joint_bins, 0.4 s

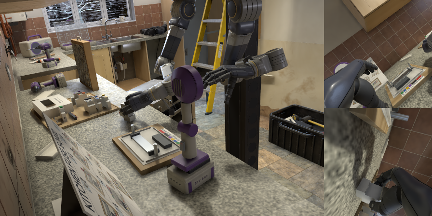R joints -2 28 -68 72 -44 -92 24, 505 -77 962, 31 -85 -43, 94 34 0, 33, tips 15 21 125, 24 68 126, 6 68 126, -10 43 56, -22 42 51. L joints 77 -17 3 124 80 -99 -74, 317 310 1090, 62 -17 -76, -74 21 -64, 96, tips 15 12 123, 21 -106 124, 4 -106 125, -13 -107 122, -28 -104 102. Torso joints 728. Base. Camera 875 1000 1402, -42 -83 -37, -87 49 -10

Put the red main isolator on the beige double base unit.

128 128 128 128 128 128 128 147 128 117 128 128 141 128 128 140 128 128 125 131 128 127 129 128 128 128 128 128 128 128 255 128 128 128 128 128 128 128 128 128 128 128 128 128 128 128 128 128 128 128
